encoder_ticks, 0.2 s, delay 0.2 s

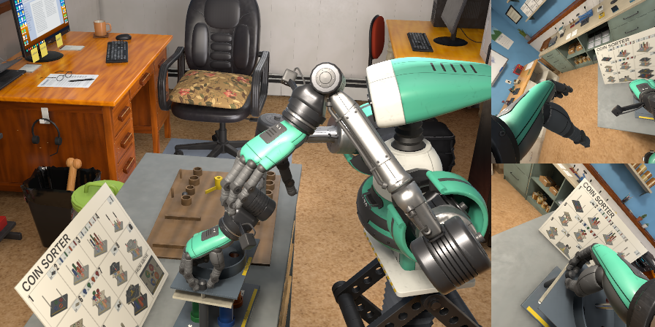R joints 104 -7 -92 74 59 -86 86, 521 165 176, 4 -1 -100, 100 -8 5, 14, tips 15 30 124, 24 59 125, 6 60 125, -10 43 56, -22 42 51. L joints 140 64 -82 97 -92 110 -136, 424 331 481, 0 -1 -100, -96 -26 0, 96, tips 15 12 123, 21 -106 124, 4 -106 125, -13 -107 122, -28 -104 102. Torso joints 269. Base. Camera 548 1185 977, -10 -89 -45, -99 11 1
3226,1971,997,2885,2719,1066,3031,14,15,30,124,24,59,125,6,60,125,-10,43,56,-22,42,51,3639,2776,1119,3150,999,3298,501,96,15,12,123,21,-106,124,4,-106,125,-13,-107,122,-28,-104,102,269,0,0,2048

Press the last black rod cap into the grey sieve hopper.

3263,1984,1039,2886,2743,1020,3009,31,15,25,124,24,69,126,6,70,125,-10,41,62,-21,40,58,3639,2776,1119,3151,999,3298,502,96,15,12,123,21,-106,124,4,-106,125,-13,-107,122,-28,-104,102,270,0,0,2048
